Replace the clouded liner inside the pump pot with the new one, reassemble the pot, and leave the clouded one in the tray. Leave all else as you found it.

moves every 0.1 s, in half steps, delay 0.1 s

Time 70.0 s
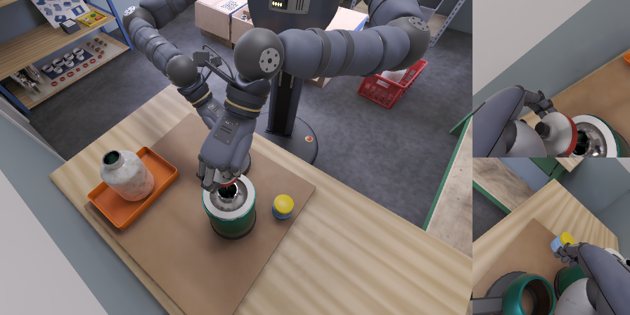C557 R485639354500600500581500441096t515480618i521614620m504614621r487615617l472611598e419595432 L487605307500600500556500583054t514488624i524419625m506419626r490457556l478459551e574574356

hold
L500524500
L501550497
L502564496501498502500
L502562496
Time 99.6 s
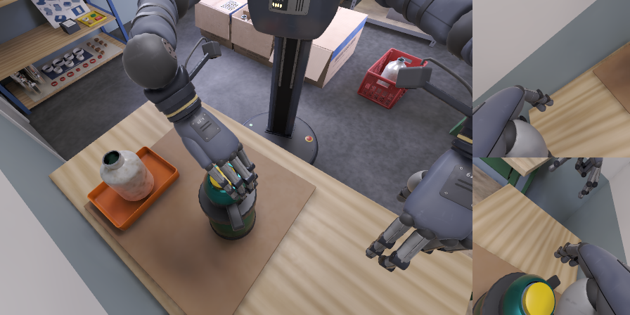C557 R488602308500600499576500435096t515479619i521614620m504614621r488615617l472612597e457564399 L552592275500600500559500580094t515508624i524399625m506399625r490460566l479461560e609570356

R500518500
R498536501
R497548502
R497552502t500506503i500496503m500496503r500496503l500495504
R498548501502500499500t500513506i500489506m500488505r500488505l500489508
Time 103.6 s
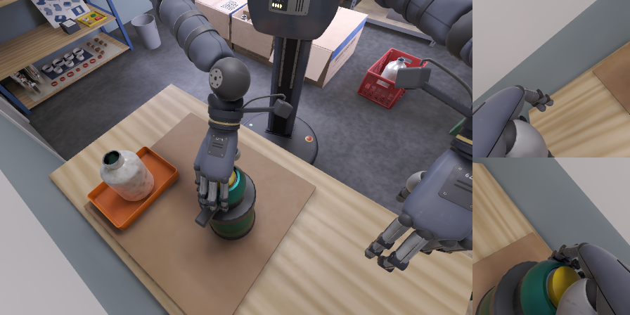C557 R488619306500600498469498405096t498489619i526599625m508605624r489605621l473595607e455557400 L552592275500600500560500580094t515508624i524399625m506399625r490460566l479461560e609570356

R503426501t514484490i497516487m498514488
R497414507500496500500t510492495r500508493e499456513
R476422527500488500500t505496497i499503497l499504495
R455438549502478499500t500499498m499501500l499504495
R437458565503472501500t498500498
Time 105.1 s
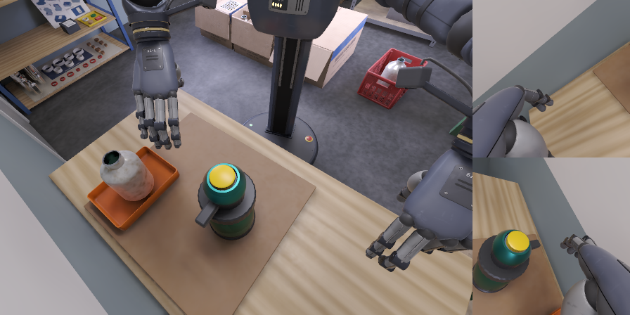C557 R465590332501600500506500400096t515464606i521630607m504631608r488630604l469625584e425546427 L552592275500600500559500580094t515508624i524399625m506399625r490460566l479461560e609570356

hold
hold
hold
hold
hold
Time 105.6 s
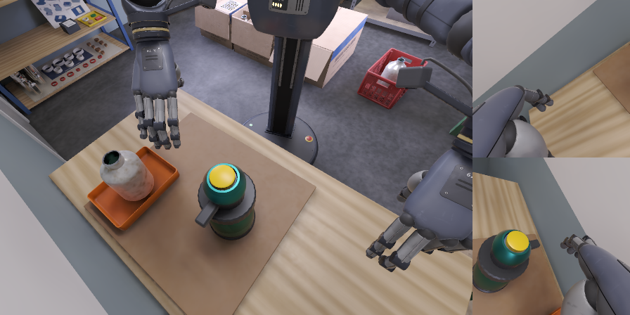C557 R465590332501600500505500400096t515464606i521630607m504631608r488630604l469625584e425546427 L552592275500600500559500580094t515508624i524399625m506399625r490460566l479461560e609570356

hold
hold
hold
hold
hold
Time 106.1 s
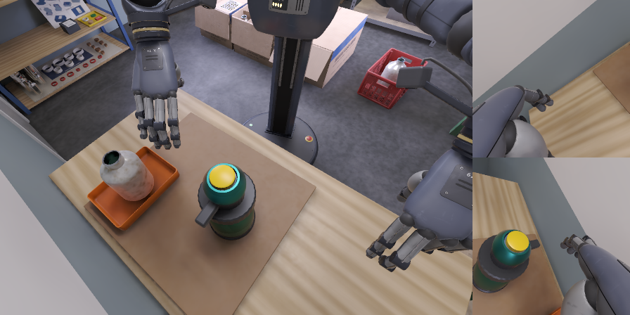C557 R465590332501600500505500400096t515464606i521630607m504631608r488630604l469625584e425546427 L552592275500600500559500580094t515508624i524399625m506399625r490460566l479461560e609570356

done
